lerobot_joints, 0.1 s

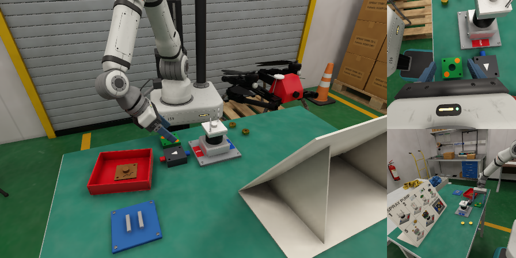R joints 25 23 115 33 68 37, 464 -62 43, -9 60 -79, 99 15 0, 78. Torso joints 399. Camera 1066 -76 445, -82 13 -55, 17 99 -3
{"j1.pos": 24.8, "j2.pos": 23.3, "j3.pos": 114.9, "j4.pos": 33.1, "j5.pos": 68.2, "j6.pos": 36.6, "grip.pos": 71, "t1.pos": 398.8}

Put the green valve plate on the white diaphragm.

{"j1.pos": 24.8, "j2.pos": 25.0, "j3.pos": 115.6, "j4.pos": 33.7, "j5.pos": 66.3, "j6.pos": 35.2, "grip.pos": 71, "t1.pos": 398.8}
